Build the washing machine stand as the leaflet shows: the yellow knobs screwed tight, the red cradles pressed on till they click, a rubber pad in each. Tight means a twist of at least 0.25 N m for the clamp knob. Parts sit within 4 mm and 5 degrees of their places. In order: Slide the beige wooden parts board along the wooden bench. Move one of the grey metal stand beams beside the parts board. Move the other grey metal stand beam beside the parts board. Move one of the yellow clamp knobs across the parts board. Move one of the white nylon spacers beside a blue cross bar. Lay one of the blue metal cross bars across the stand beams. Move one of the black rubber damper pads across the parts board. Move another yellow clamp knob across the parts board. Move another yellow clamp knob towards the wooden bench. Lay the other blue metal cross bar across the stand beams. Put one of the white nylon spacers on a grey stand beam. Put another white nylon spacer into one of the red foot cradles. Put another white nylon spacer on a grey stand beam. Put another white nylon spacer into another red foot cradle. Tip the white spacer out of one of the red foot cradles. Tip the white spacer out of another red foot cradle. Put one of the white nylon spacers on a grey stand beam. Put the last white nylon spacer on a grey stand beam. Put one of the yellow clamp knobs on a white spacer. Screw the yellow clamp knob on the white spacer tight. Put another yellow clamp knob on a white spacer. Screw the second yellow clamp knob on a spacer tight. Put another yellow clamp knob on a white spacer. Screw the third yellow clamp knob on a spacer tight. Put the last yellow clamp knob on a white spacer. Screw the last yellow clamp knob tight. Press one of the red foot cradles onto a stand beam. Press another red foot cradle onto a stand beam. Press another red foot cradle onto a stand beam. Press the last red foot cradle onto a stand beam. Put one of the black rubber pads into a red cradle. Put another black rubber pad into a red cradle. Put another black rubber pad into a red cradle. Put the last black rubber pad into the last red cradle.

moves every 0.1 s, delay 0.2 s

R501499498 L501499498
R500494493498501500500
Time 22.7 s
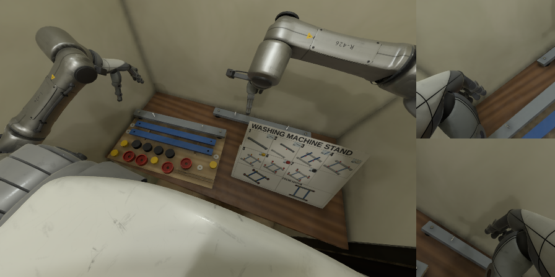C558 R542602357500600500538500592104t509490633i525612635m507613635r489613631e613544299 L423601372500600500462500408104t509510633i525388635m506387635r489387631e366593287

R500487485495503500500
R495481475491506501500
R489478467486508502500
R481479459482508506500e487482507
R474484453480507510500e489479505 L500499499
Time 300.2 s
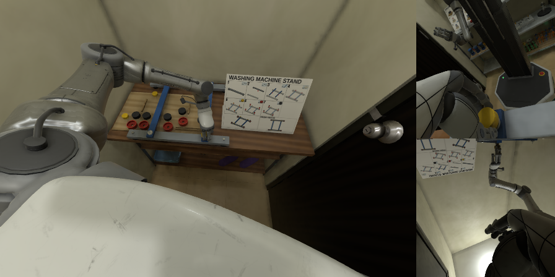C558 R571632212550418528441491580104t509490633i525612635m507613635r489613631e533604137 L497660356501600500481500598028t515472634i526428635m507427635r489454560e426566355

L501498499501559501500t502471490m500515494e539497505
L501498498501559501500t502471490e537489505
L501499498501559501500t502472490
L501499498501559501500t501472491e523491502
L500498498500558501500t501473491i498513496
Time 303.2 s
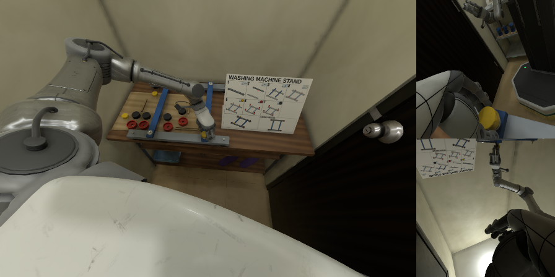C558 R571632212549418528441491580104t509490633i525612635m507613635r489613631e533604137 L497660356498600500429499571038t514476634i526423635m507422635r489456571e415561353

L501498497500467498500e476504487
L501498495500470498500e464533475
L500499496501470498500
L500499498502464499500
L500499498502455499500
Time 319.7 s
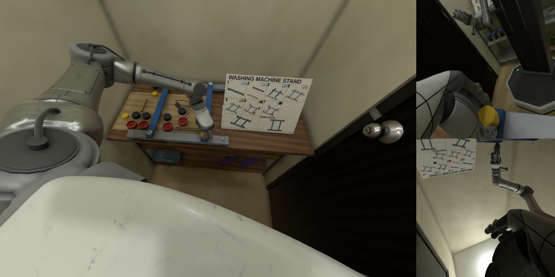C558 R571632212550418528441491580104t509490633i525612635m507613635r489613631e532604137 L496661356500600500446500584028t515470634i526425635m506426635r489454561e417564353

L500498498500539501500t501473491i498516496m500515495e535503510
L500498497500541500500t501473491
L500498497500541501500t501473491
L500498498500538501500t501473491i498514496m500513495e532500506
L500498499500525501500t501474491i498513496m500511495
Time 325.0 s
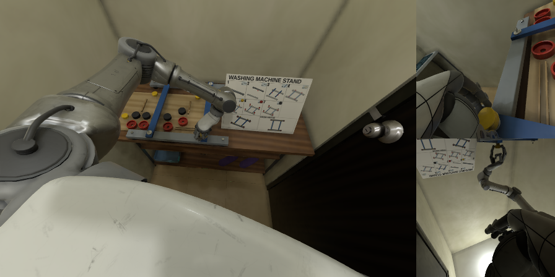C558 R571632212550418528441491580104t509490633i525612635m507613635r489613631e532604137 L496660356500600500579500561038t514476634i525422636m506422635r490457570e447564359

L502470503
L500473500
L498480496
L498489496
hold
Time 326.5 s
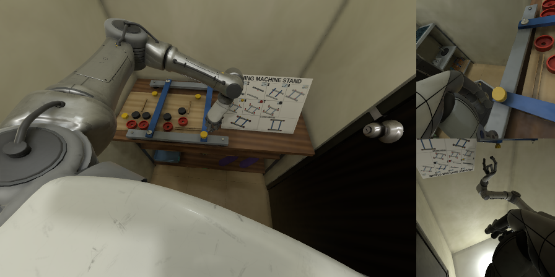C558 R571632212550418528441491580104t509490633i525612635m507613635r489613631e532603137 L514643361519596520566472570038t514476634i526422636m507422635r490457571e445554360

L549469518511483477500
L547465518510482477500
L544462518508482476500
L541459519507482476500
L535456521507481476500e498500500
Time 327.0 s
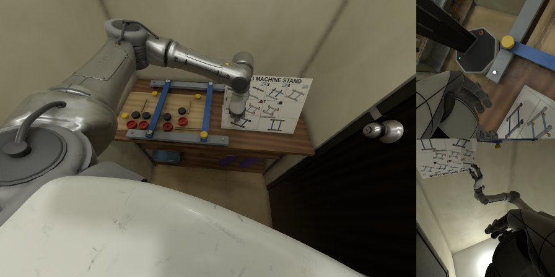C558 R571632212550418528441491580104t509490633i525612635m507613635r489613631e532603137 L541628372542577548525440575038t514476634i526422636m507422635r490457571e446554360

L531454522506480477500e496502499
L524452523506481478500
L518453524505480478500
L511454526504479479500
L505454528504479480500
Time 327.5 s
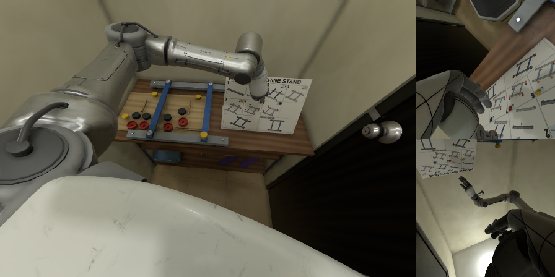C558 R571633212550418528441491580104t509490633i525612635m507613635r489613631e533604137 L559606384547553571474432568038t514476634i526422636m507422635r490457571e446556360

L498455529503478480500
L493457530501476479500
L486462531499475479500
L481468532497475479500
L475476532495475479500
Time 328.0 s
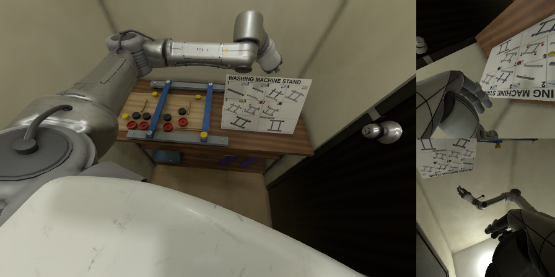C558 R571633212550418528441491580104t509490633i525612635m507613635r489613631e533604137 L561583399531536588429447547038t514476634i526422636m507422635r490457571e444561359

L472483532493475480500
L468491531491476481500
L465498529489476481500
L463506527488476481500
L462511526487477482500
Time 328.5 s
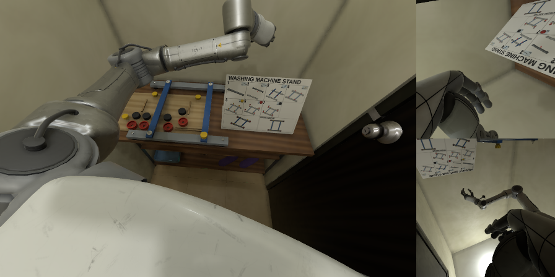C558 R571633212550418528441491580104t509490633i525612635m507613635r489613631e533604137 L548572416505541591403481514038t514476634i526422636m507422635r490457571e441570357

L461518524485478483500
L459522521484478484500
L458527518483478484500
L458530515483478484500
L458534512482478485500
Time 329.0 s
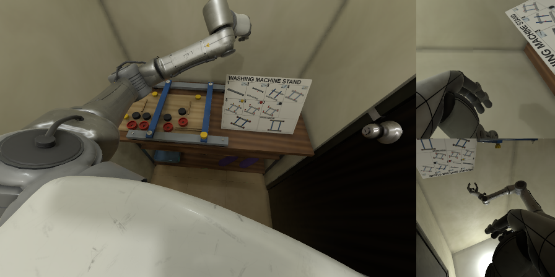C558 R571633212550418528441491580104t509490633i525612635m507613635r489613631e533604137 L528580428488565575404511475038t514476634i526422636m507422635r490457571e437581353

L458537509482478486500
L458539506482478487500
L458540503481478487500
L458542499481478487500
L459543496481478488500
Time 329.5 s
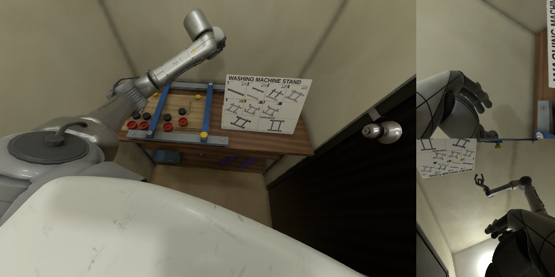C558 R571633212550418528441491580104t509490633i525612635m507613635r489613631e533604137 L506599434485589544426520436038t514476634i526422636m507422635r490457571e431592347

L461540494482480490500
L465535492484482491500
L473527492487485493500
L481519493491489496500e492507495
L491509495495494498500
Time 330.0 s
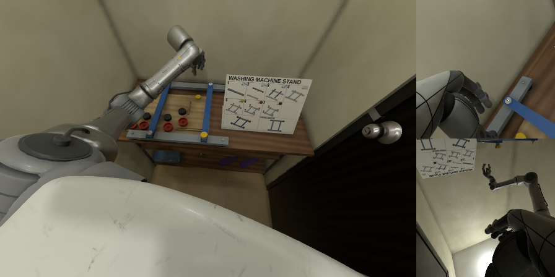C558 R571633212550418528441491580104t509490633i525612635m507613635r489613631e533604137 L486621431496600509458506410038t514476634i526422636m507422635r490457571e426602340

hold
L501498499
L501499499
L499500499t500502500i500498500m500497500
L491504501501497500500t499504500i500496500m500496500
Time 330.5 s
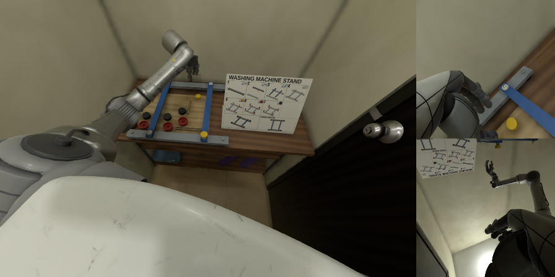C558 R571632212550418528441491580104t509490633i525612635m507613635r489613631e533604137 L481625429500600499468499405038t514476634i526422636m507422635r490457571e424603338

L481510504501492500500
L468517508500487500500
L459522510500484500500
L452525512500481501500
L449527512501480501500
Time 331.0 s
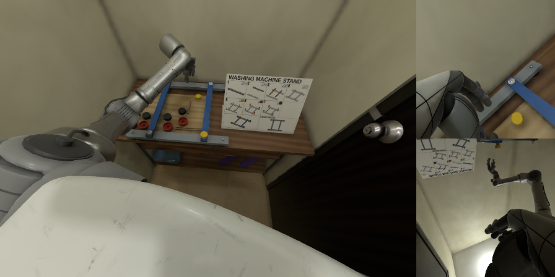C558 R571632212550418528441491580104t509490633i525612635m507613635r489613631e533604137 L474629431500600500478500403046t514480634i526418636m507419635r490457571e421604336

L448526513501479501500
L448526513501479501500
L448525514501479501500
L447526513501478501500
L446525513501478501500
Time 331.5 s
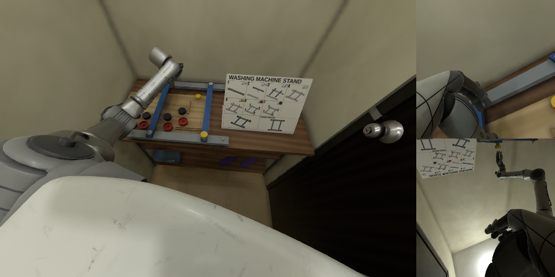C558 R571632212550418528441491580104t509490633i525612635m507613635r489613631e533604137 L448643438500600499513499401046t514480634i526418636m507418635r490457571e419608332

L447523513501479501500
L451520513501480501500
L457517511501482501500
L467512508502486501500
L477507505502491502500
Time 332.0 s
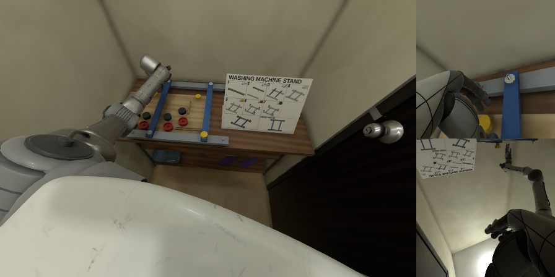C558 R571632212550418528441491580104t509490633i525612635m507613635r489613631e533604137 L421657446500600499548499412046t514480634i526418636m507418635r490457571e422605336

L489503502501495501500
L497499500
hold
hold
hold
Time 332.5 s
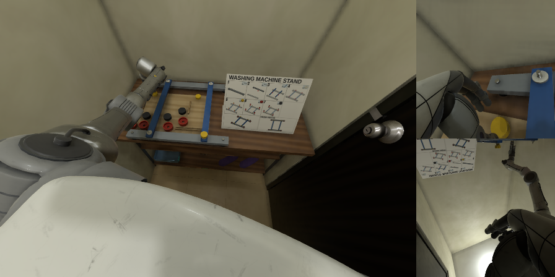C558 R571632212550418528441491580104t509490633i525612635m507613635r489613631e533604137 L411661449500600500561500420046t514480634i526418636m507418635r490457571e426601340

hold
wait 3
L501508499
L501518498500500501500
L501522498
L501519499
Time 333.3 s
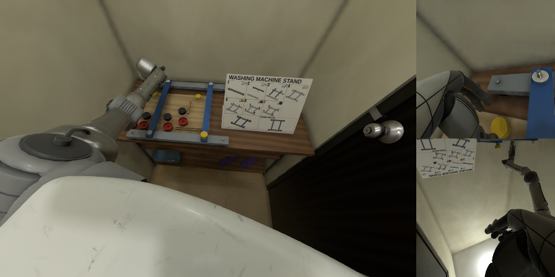C558 R571632212550418528441491580104t509490633i525612635m507613635r489613631e533604137 L411662449500600500561500420046t514480634i526418636m507418635r490457571e426602340

L501514499
L501510498
hold
L500500499
hold
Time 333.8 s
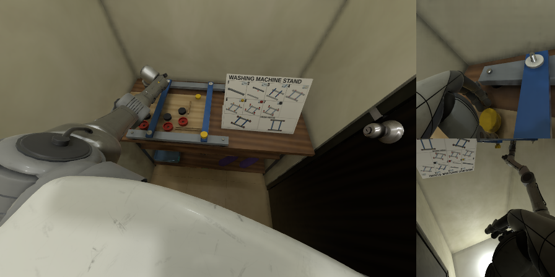C558 R571632212550418528441491580104t509490633i525612635m507613635r489613631e533604137 L411672448499600500561501420046t514480634i526418636m507418635r490457571e432601342

hold
Lt500498500i500502500m500501500
Lt501495501i500506500m500505500
Lt501492501i500509500m500508500
Lt502490500i500510500m500510500
Lt501495500i500506500m500505500
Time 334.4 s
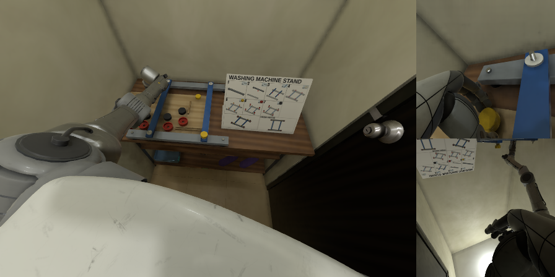C558 R571632212550418528441491580104t509490633i525612635m507613635r489613631e533604137 L411672448499600500561501420039t514477634i526422636m507421635r490457571e432601342

Lt500499500i499502500m500501500
Lt501483495i498508497m500506497r500499498
Lt503468489i498516495m499514494r500500497
L501497499t505460483i497521493m499518492r500500497
L501491499t504460483i497522492m499518492r500500497
